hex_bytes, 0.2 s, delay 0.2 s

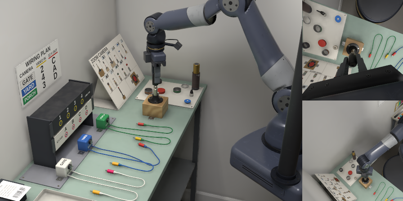R 16 763 1550, 0 100 0, 27 0 -96, 26. Camera 912, 0 49 87, 100 0 0

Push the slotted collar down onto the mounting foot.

7FE7F9838800800800D6A
